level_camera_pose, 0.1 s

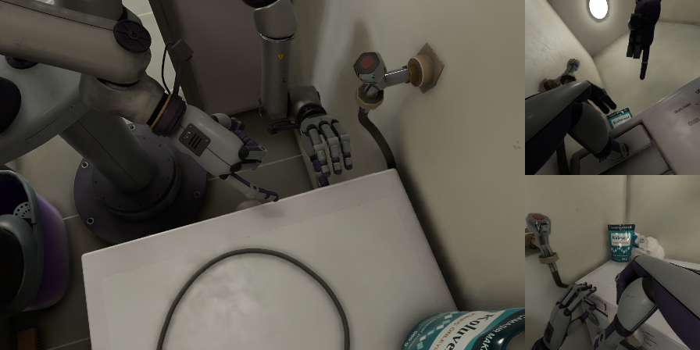R -12 592 273, 60 77 23, 53 -17 -83, 29, tips 9 -16 133, 22 31 83, 5 27 83, -18 125 132. L 107 700 269, 21 6 -98, -1 100 6, 70, tips 16 -8 137, 26 -94 138, 6 -95 138, -16 -95 134. Camera 1538, -2 93 36, 100 2 0
R497648318560577523553483417029t500500500i500500500m500500500r500500500 L527675317521506402499600506070t500500500i500500500m500500500r500500500

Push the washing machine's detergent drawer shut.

L527675316521506402499600506069t501500500
